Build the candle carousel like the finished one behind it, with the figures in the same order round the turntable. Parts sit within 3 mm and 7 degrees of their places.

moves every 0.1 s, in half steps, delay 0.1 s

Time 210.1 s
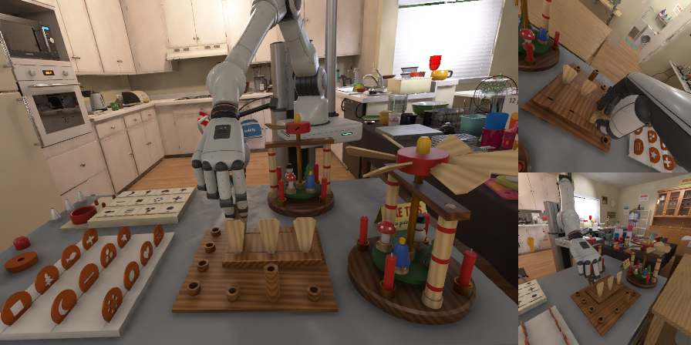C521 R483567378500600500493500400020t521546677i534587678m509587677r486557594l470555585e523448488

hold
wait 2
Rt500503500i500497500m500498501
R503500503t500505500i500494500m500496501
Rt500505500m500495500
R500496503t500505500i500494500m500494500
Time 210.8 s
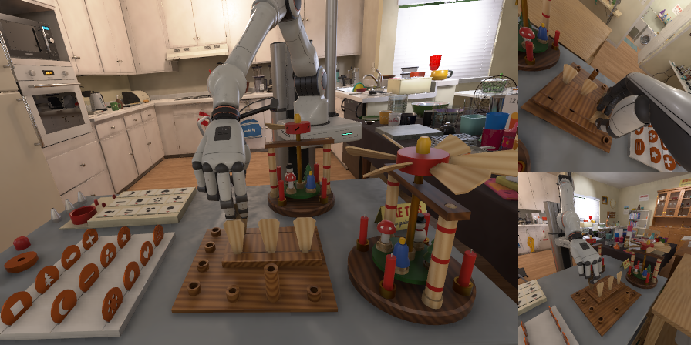C521 R483568378500600499493499400012t521550677i534582678m509583678r486557594l470555585e523448488

Rt500504500i500494500m500494500
Rt500504500i500494500m500495500
Rt500505500i500494500m500494500
Rt500505500m500495500
Rt500502499i499498499m500499499
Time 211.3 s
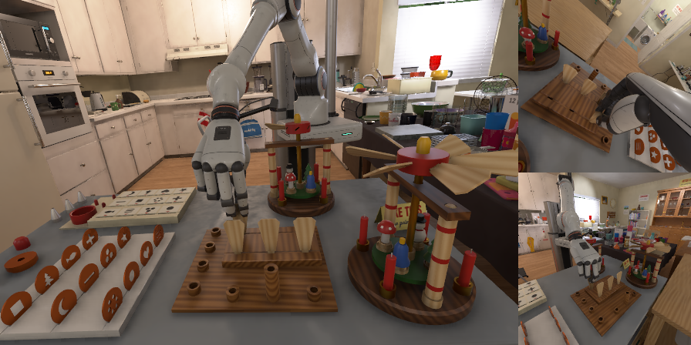C521 R483567378500600499493499400000t521554677i534575679m509576679r486557594l470555585e523448488

Rt501506497i499497498m500498498r500501498l500500498
Rt501510496i499495498m499497497r500500496l501500496
Ri499495498m499496498r500500496
Rm499496498r500500496l501501496
R502494501r500500496l501501496
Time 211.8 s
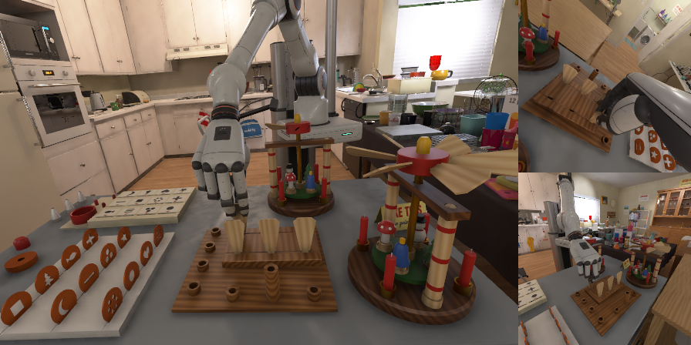C521 R483567378500600499493499400000t521555676i534574678m508576678r486557589l470556580e523448488

R502478501r500500496
R500458503500500497500r499501496l500501497
R499440504506504490500r499501496l500501497
R498432509515510476500
R496432520525514466500r500501496l500501497
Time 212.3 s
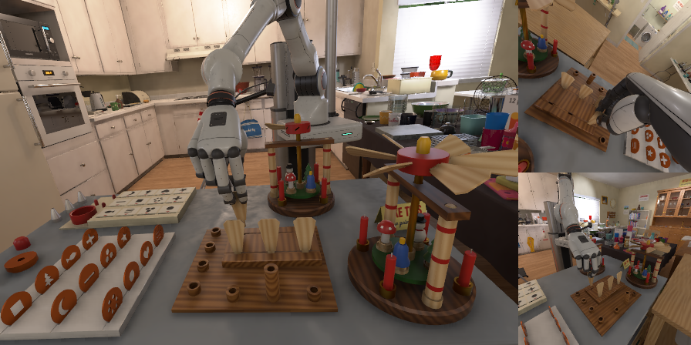C521 R483556378509600504490505401000t521555676i534574678m508576678r486558583l470557575e523446490

R494438532531518455500
R493448539534520450500
R493456544535520448500m500496498r499502499l500501499
R496466547534518450500
R499472544534518452500
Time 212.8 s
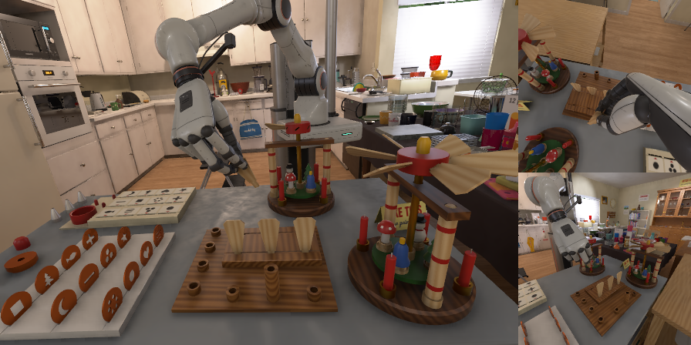C521 R484542390552581525483539410000t521555676i534574678m509576678r486559580l469559573e512456487

R498480538528514458500r500502499
R499484534523512464500
R502486537523512464500
R503484542526514461500
R503484554530516457500
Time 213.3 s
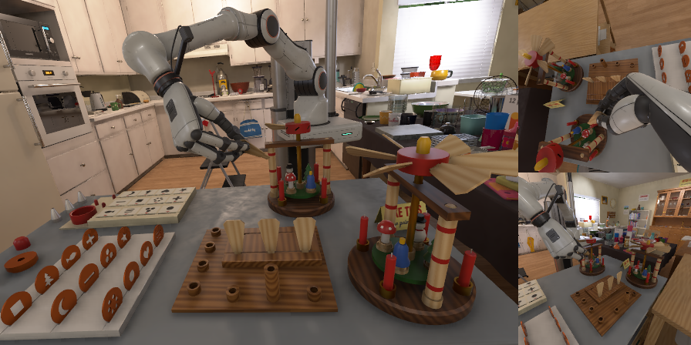C521 R485536400580551531489564424000t521555676i534574678m509576678r486561579l469559572e502468485

R507482562530516454500
R513486562527514457500
R515490556522510466500
R520502538516506479500
R520512523506502490500
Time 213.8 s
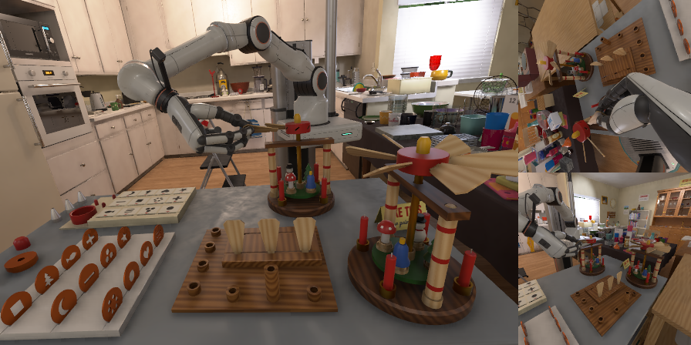C521 R489532414595516527504580440000t521555676i534574678m509576678r486561579l469559572e497468489

R515512510
R506504505
R503500503
hold
hold
R506498505503498500500
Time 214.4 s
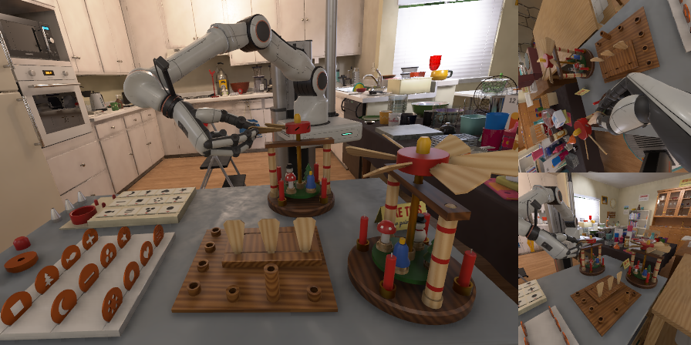C521 R491533415595514527506580440000t521555676i534574678m509576678r486561579l469559572e497468489

R510498506
R513498506501500498500
R515498508501500498500
R516500506
R514500505
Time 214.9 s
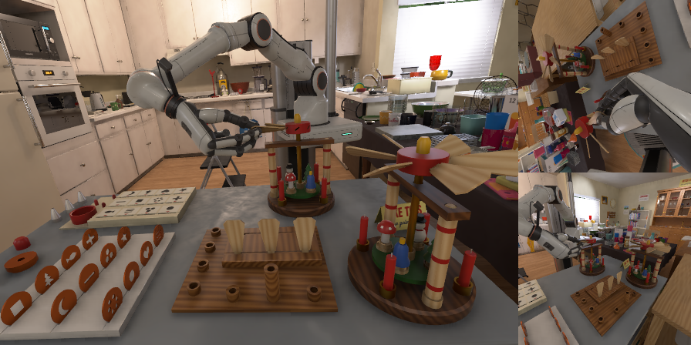C521 R494533416595512528507581442000t521555676i534574678m509576678r486561579l469559572e499466489

R513500506
R512500508
hold
R503498503
hold
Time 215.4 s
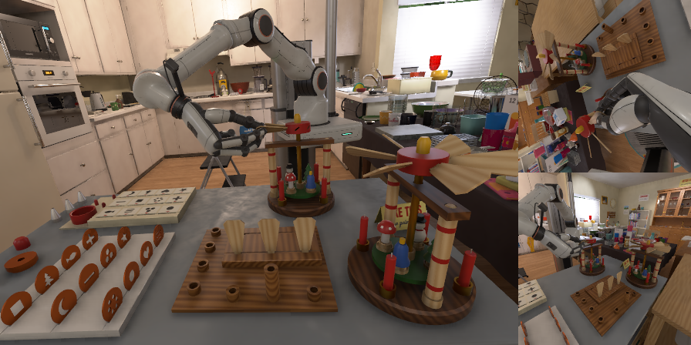C521 R496534417595512528507581442000t521555676i534574678m509576678r486561579l469559572e500464490

hold
R510498504
R516498506
R517494507
R516494509499502504500
R508494515499508504500
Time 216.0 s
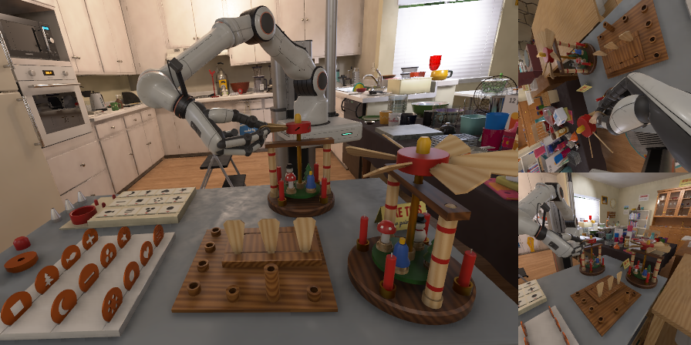C521 R499534418595512528507581442000t521555676i534574678m509576678r486561579l469559572e502460491

R500498524499518502500
R494500534500530500500
R494500546501540498500
R498500554500548500500
R501500559500554500500
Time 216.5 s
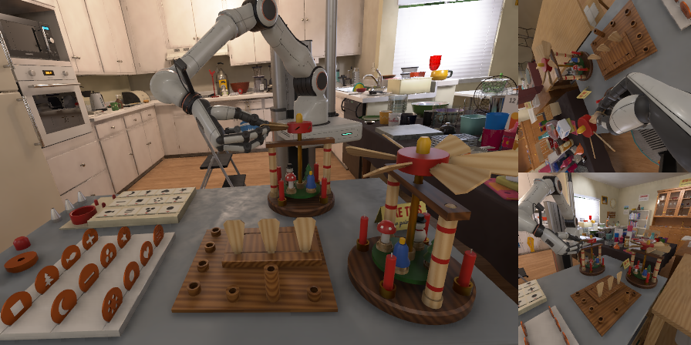C521 R498534425599512502491581442000t521555676i534574678m509576678r486561579l469559572e506446505

R508500560500556500500
R515502559500554500500
R522506557500552494500
R525510554498550490500
R527512545496544489500
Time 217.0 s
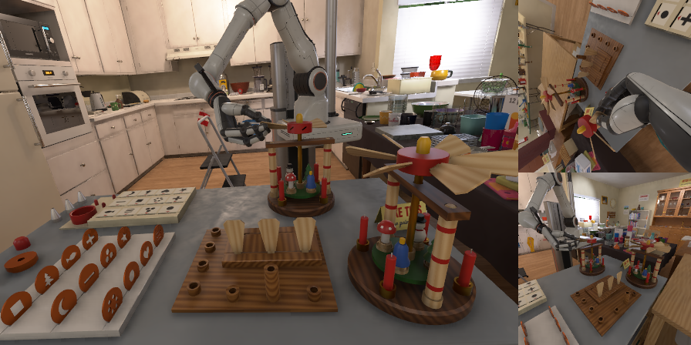C521 R501535437587508452466581452000t521555676i534574678m509576678r486561579l469559572e521430525

R526510537495538490500
R520508526495528493500
R514504515497518495500
R508502507
hold
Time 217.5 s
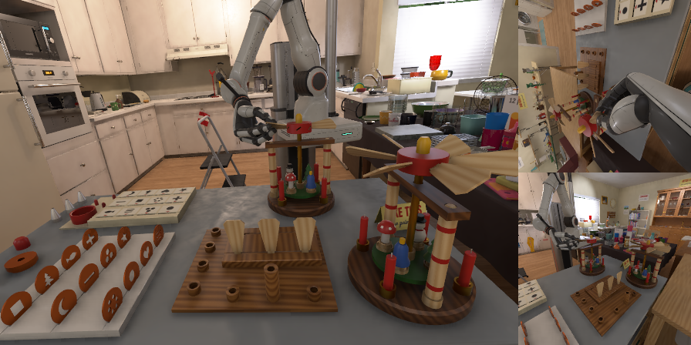C521 R504536444570500429459582460000t521555676i534574678m509576678r486561579l469559572e528427531

hold
R503500500500500500500
R503500500
hold
hold
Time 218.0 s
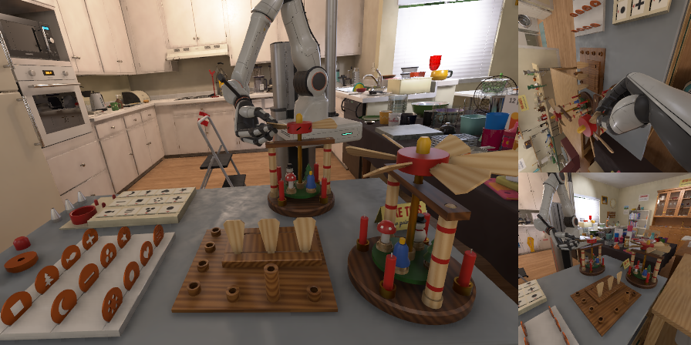C521 R505536444570500429459582460000t521555676i534574678m509576678r486561579l469559572e528427531

hold
hold
R500500500
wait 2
R501498498
hold
Rt501505499i499497499m500498499
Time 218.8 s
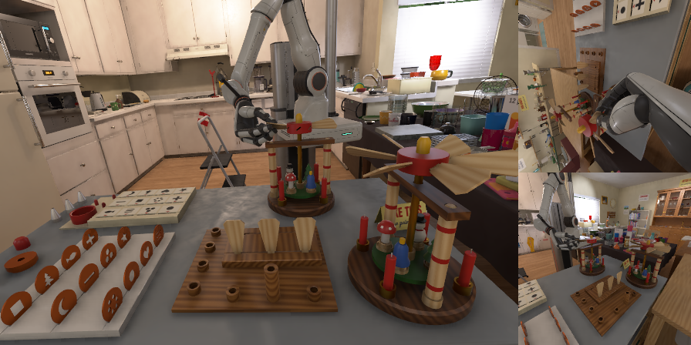C521 R504536443571500429460582460000t521555676i534574678m509576678r486561579l469559572e528427530

Rt500501500i500499500m500499500
R503500500t500499500i500501500m500501500
Rt500498500i500502500m500502500
Rt500498500i500503500m500503500
Rt500497500i500503500m500503500
Rt500492500i500510500m500509500r500498505l501498503
Rt500494500l501496505
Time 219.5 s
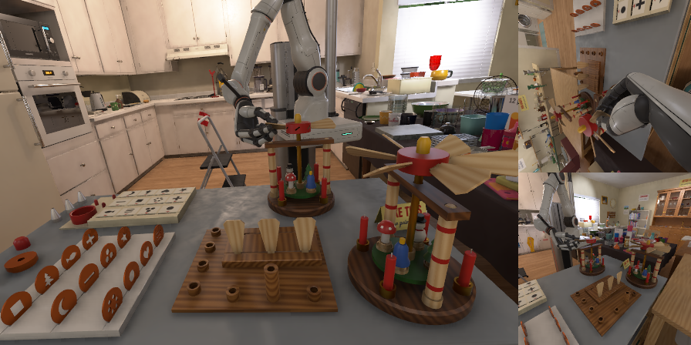C521 R505537443571500429460582460007t521551677i534578678m509580678r486561580l469559572e528427530

Rr500497510l500499506
Rl500499504
Ri500501500r500500505
Rr500500503l501500502
Rr500500503l501500502
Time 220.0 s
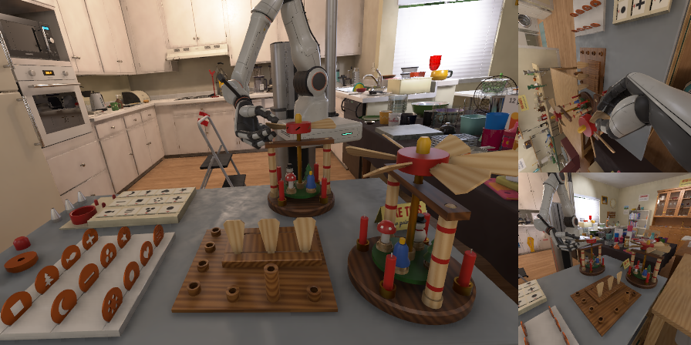C521 R505537443571500429460582460020t521546677i534587678m509587678r486558591l469556580e528427530

Rl501500502
R500498500r500500502l500500502
Rl500500503
R493500508
R480502520
R468502530l501499501
R461500538
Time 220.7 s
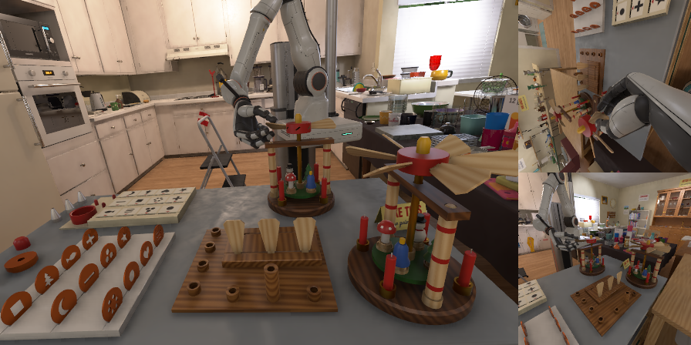C521 R502537446570500429459582460020t521546677i534587678m509587678r486558594l469556584e526427531

R463500534
R469498523500498503500
R476492503501494508500
R480484480500490518500
R479476457500482527500
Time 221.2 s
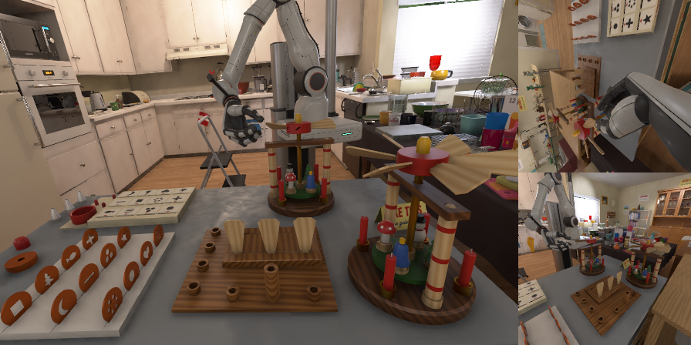C521 R493536452572503431457580459020t521546677i534587678m509587678r486557594l470555585e524428532

R478468441499476534500
R481468440499476534500
R485472447499480531500
R490478460500486524500
R493482465500488521500
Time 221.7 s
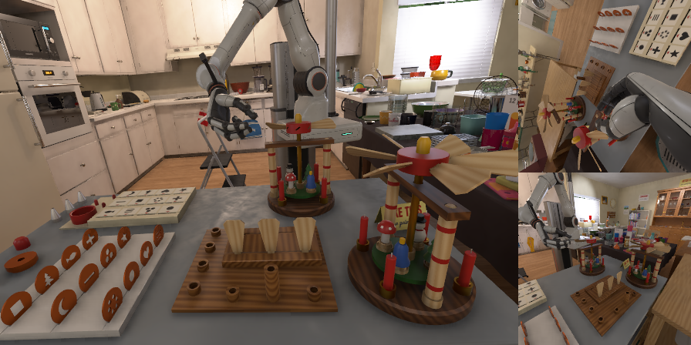C521 R488530438581526447445566449020t521546677i534587678m509587678r486557594l470555585e526428528

R496484459500486524500
R498482445499480531500
R502482428501472538500
R511488411503468545500
R522496405502466549500
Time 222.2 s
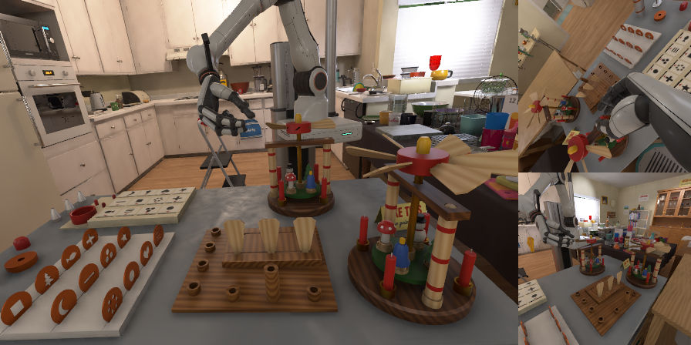C521 R487527424579550465440550437020t521546677i534587678m509587678r486557594l470555585e527429522

R531504404500464551500
R539512404500462551500
R545520404499462550500
R551526406497464548500
R556532406496462550500
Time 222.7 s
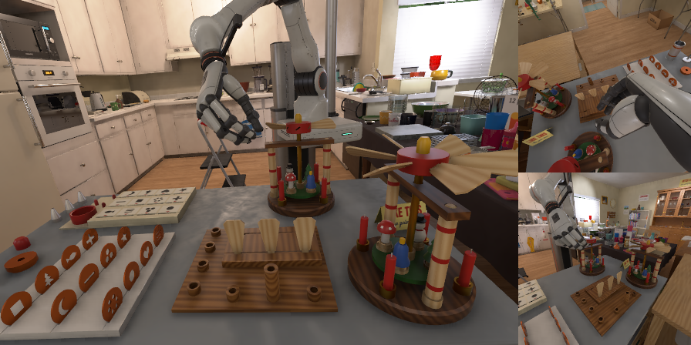C521 R494532398556583491450525417020t521546677i534587678m509587678r486557594l470555585e530432509

R561538407495462549500
R563544404493462547500
R566550404491462543500
R566552406490466539500
R557552417491472532500
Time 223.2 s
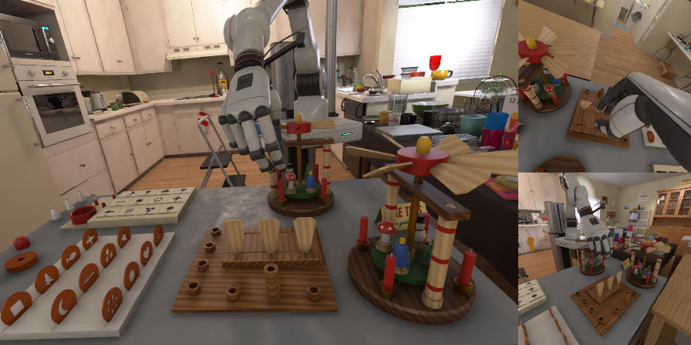C521 R509544372517599502478506403020t521546677i534587678m509587678r486557594l470555585e535441492

R547550432493478523500
R530546457494486513500
R516546479496492507500
R505546494
R500548500497500500500
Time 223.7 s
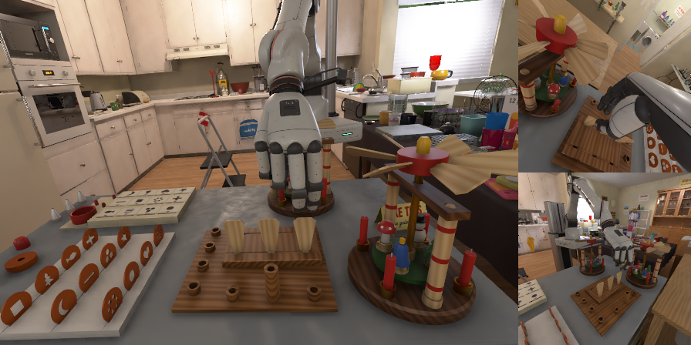C521 R517557358500600500493500400020t521546677i534587678m509587678r486557594l470555585e537449481

R499546504
R499538504
R500528503
R500512503
hold
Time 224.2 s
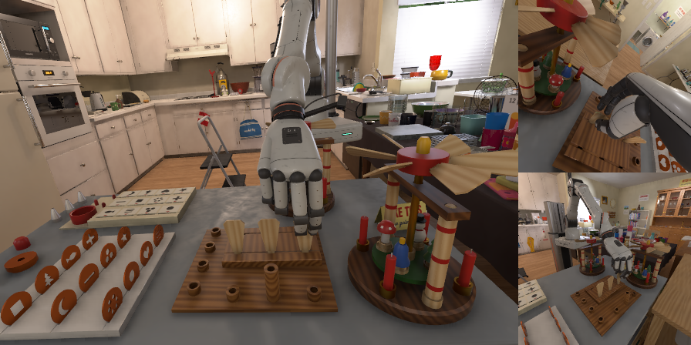C521 R517568358500600499493499400020t521546677i534587678m509587678r486557594l470555585e537452478

hold
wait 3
R500496503
hold
hold
R500498503
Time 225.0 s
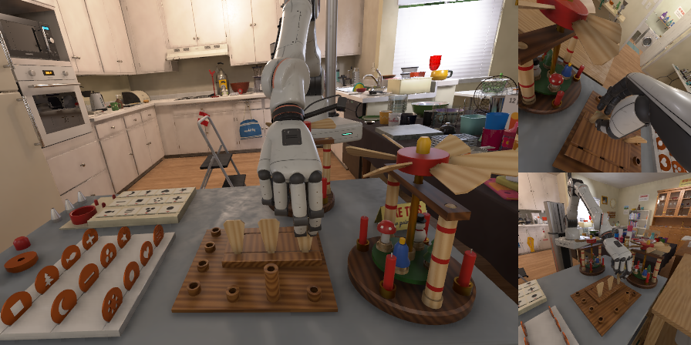C521 R517567358500600499493499400020t521546677i534587678m509587678r486557594l470555585e537452479

hold
Rt500503500i500497500m500497500
Rt500505500i500494500m500495500
R500500503m500495500
R500498503t500505500i500494500m500495500
Rt500504500i500494500m500495500
R502496501t500504500i500494500m500495500
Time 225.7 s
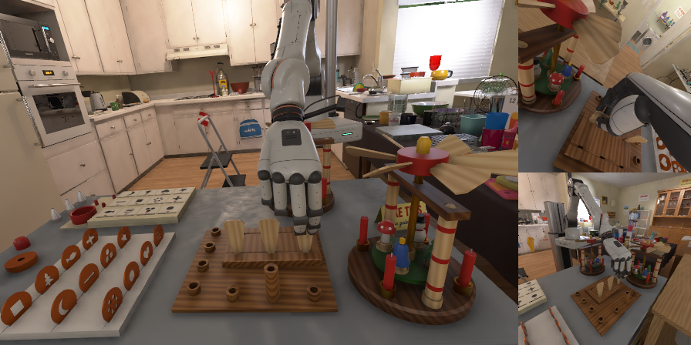C521 R517567358500600499493499400006t521553677i534579678m509580678r486557594l470555585e536452479

Rt500504500i500494500m500495500
Rt500505500m500495500
Rt500502499i499498499m500499499
Rt501506497i499497498m500499498r500500497l500501498
Rt501510496i498495497m500497497r500500496l501500496
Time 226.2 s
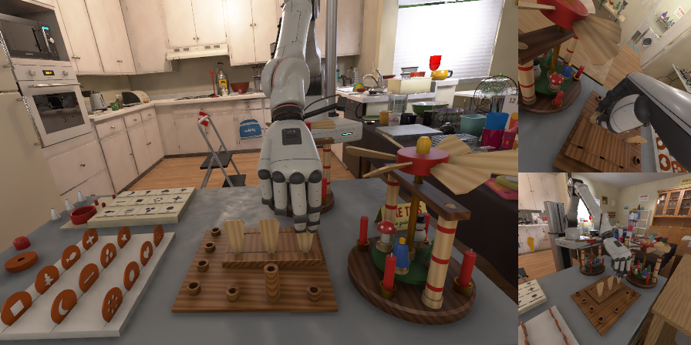C521 R517567358500600499493499400000t521554677i534575678m509577678r486557593l470555584e537452479

Rr500500496l501501496
Rr500500496l501501496
Ri499496499r500500496l501501496
R500494503r500500496
R500480503r500501496l500501497
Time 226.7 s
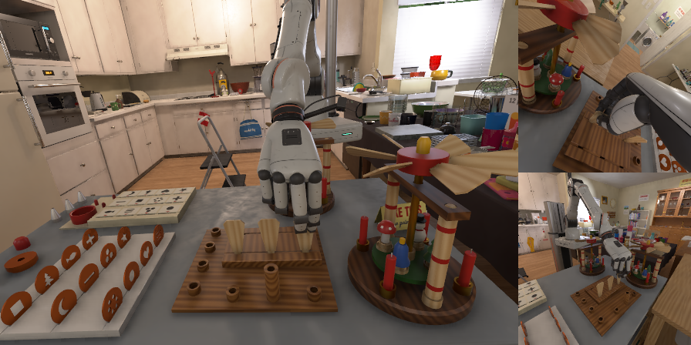C521 R517567358500600499493499400000t521556676i533575678m509577677r486557586l471557578e537452479

R500464503r500501496l500501497
R498458506501500498500
R492462512504502495500r499501496l500501497
R482464527509506487500
R472460544515510476500
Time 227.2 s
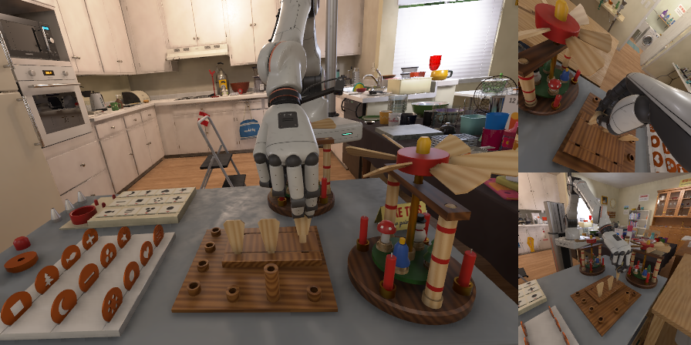C521 R515558361505600502491503400000t521556676i533575678m509577677r486559581l469559573e536448483

R460458558523512467500r500502499l500501499
R453456565528516458500
R452458567532518454500
R453462565535520451500
R456466562536520449500
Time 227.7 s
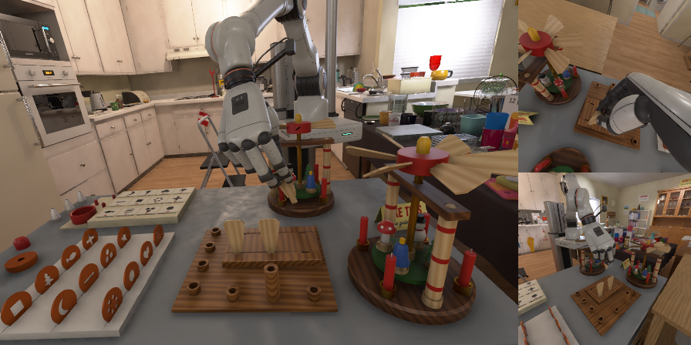C521 R505547378542588522482532407000t521556676i533575678m509577677r486560580l469560572e524450485

R457468564535520448500
R459470565534518450500
R458472567535518451500
R458472569535518451500
R461472575532518451500
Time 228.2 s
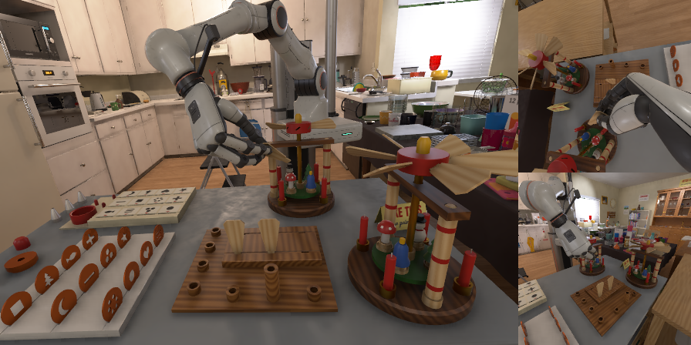C521 R496537396580551532488565425000t521556676i533575678m509577677r486560580l469560572e508463484

R463472579530516454500
R468476576526512461500
R481486561518506473500
R493496544512504484500
R505504528508500491500
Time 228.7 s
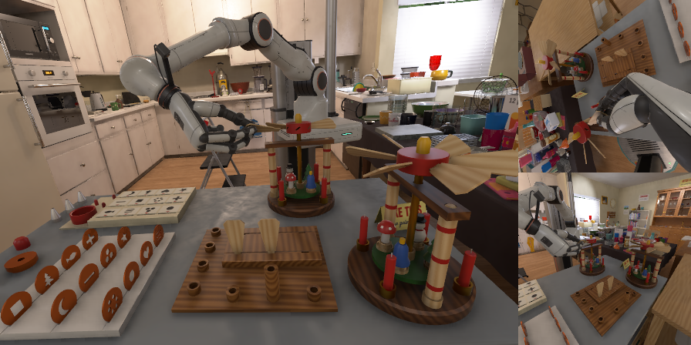C521 R490531413594519527502579439000t521556676i533575678m509577677r486560580l469560572e498466489

R511510515504498495500
hold
R504502501
hold
hold
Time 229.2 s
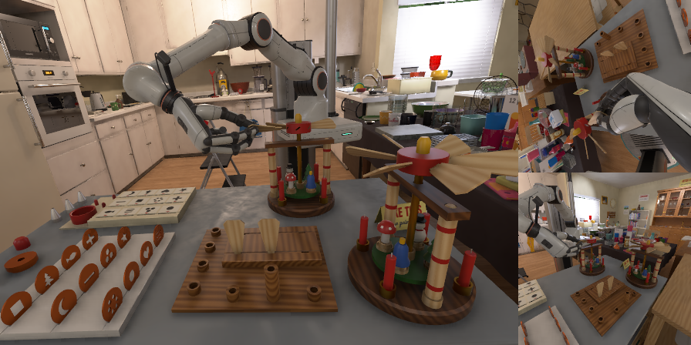C521 R491532415594517528504580441000t521556676i533575678m509577677r486560580l469560572e498467489

R508498507498500499500
R512498508
R515498508498502499500
R516498506497502497500
R515500508
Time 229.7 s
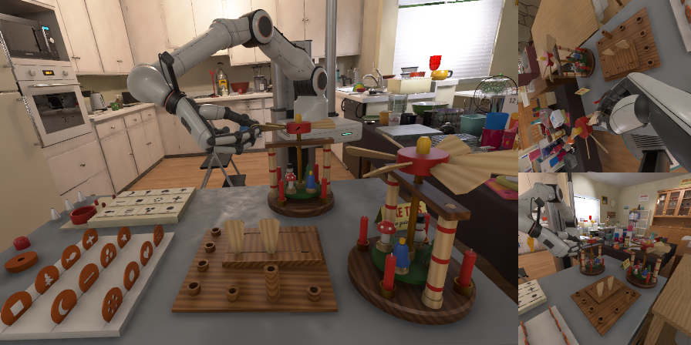C521 R494532416595515528505579439000t521556676i533575678m509577677r486560580l469560572e499464490

R515502508
R513502506
R513500506
hold
hold
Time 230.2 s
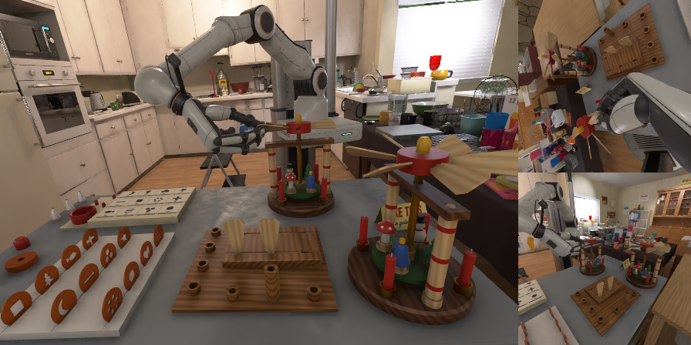C521 R497533417595515527505579439000t521556676i533575678m509577677r486560580l469560572e501461491

hold
R509500505
R516500506
R520496507500500503500
R516494509499502504500
R507494514499508502500
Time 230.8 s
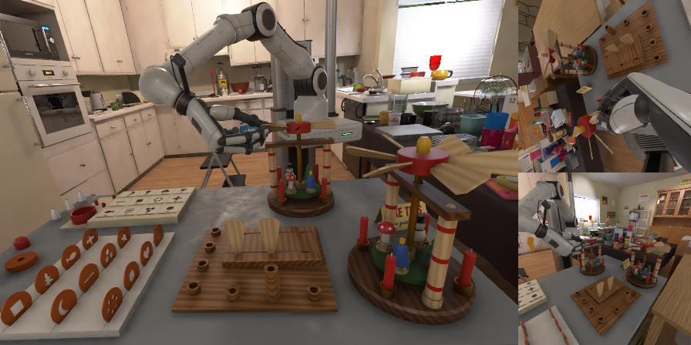C521 R500533418595516527504579439000t521556676i533575678m509577677r486560580l469560572e503458492

R497498521500518500500
R492500536500532500500
R495498549500542500500
R498498557500550500500
R502500558500554500500
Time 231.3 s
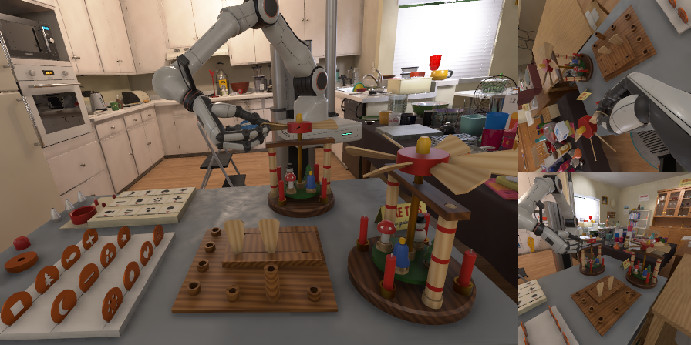C521 R499533425599516501488579440000t521556676i533575678m509577677r486560580l469560572e508443507

R507502559500554500500
R514502557500552500500
R521506555498552496500
R526510555497552492500
R527512545495546490500
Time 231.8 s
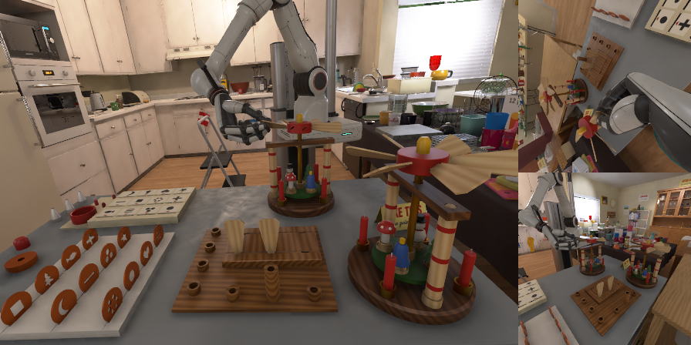C521 R501534437586512451462579452000t521556676i533575678m509576677r486560580l469560572e524429526

R526510537494538489500
R520508526494528492500
R515506516497518495500
R509502508500508497500
R504500501500502500500
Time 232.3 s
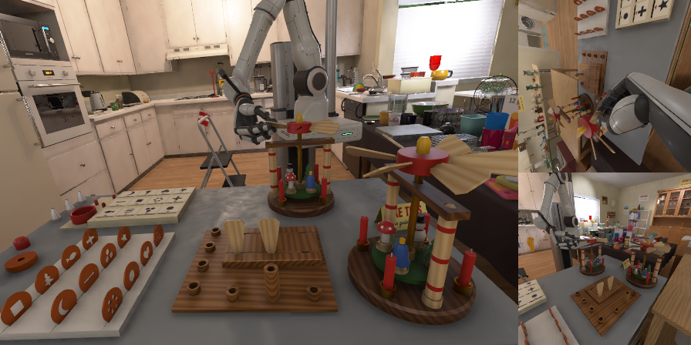C521 R505536444569503428455580460000t521556676i533575678m509576677r486560580l469560572e532425532

hold
hold
hold
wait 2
R501500498
hold
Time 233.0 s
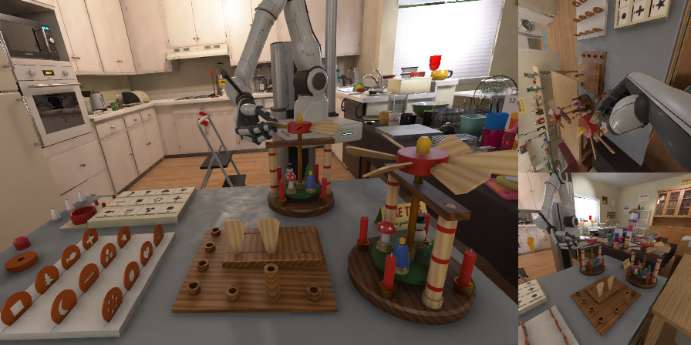C521 R505536444569503428455580460000t521556676i533575678m509576677r486560580l469560572e532425532

hold
hold
Rt501504499i500498499m500498499
Rt501500500i500499500m500499500
R503500500t500499500i500501500m500501500
Rt500498500i500502500m500502500
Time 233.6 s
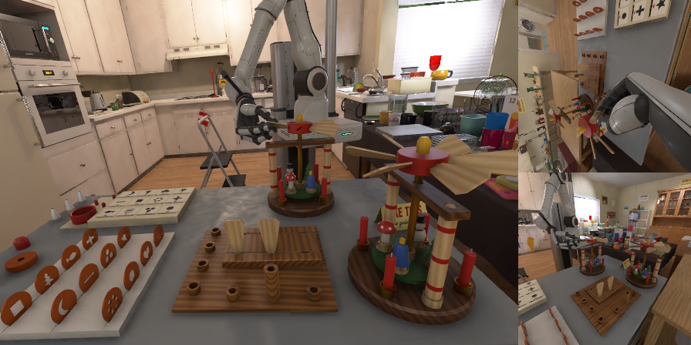C521 R505536443569503428455580460001t521554676i534576679m509577678r486560580l469560572e532425532

Rt500498500i500503500m500503500
Rt500497500i500503500m500503500
Rt500492500i500510500m500508500r500499502l501497503
Rt500494500r500497509l500498504
Rl501497508
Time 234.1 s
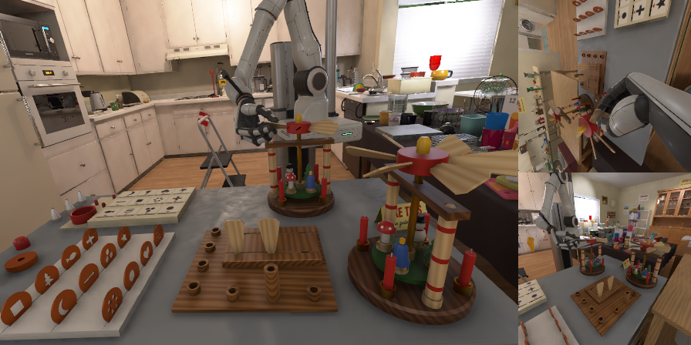C521 R505536443569503428455580460017t521547676i534585678m509585677r486559583l469557575e532425532

Rm500502501r500499505l500499505
Rr500500503
Rr500500503l500500502
Rl501500502
R499498502r500500503l501500502
